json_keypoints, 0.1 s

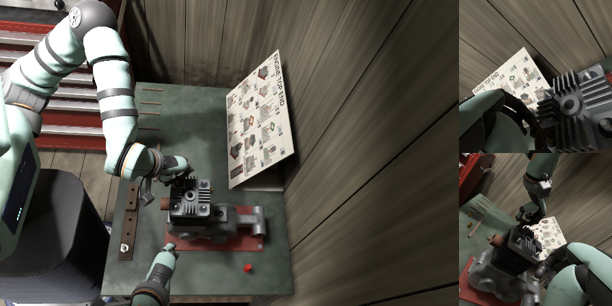R 475 -183 1082, 7 20 -98, 36 91 21, 14, tips 14 20 91, 14 58 92, 6 36 62. L 485 38 1044, 4 3 -100, -85 -52 -5, 3, tips 15 -27 89, 16 -49 91, 5 -37 59. Base. Camera 512 -331 1797, 12 51 -85, 99 -2 13
{"right": {"points": [466.0, -207.0, 1198.8, 468.8, -198.9, 1077.9, 481.2, -167.9, 1085.1], "thumb": [14.0, 20.4, 90.8], "index": [14.5, 58.2, 91.8], "middle": [5.6, 36.3, 62.0]}, "left": {"points": [480.1, 35.1, 1163.8, 475.3, 32.3, 1043.3, 495.2, 44.4, 1044.5], "thumb": [15.4, -26.9, 89.5], "index": [16.1, -48.8, 90.5], "middle": [5.2, -37.0, 59.0]}, "base": [0.0, 0.0, 0.000]}

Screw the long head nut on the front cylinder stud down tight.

{"right": {"points": [466.3, -208.0, 1198.7, 469.1, -199.8, 1077.8, 481.5, -169.0, 1084.9], "thumb": [14.3, 19.9, 90.7], "index": [14.5, 58.2, 91.7], "middle": [5.6, 36.2, 62.0]}, "left": {"points": [479.8, 35.2, 1164.0, 476.3, 33.0, 1043.7, 494.0, 42.3, 1044.6], "thumb": [15.7, -35.1, 86.1], "index": [17.2, -41.2, 87.1], "middle": [5.2, -37.0, 56.3]}, "base": [0.0, 0.1, 0.000]}
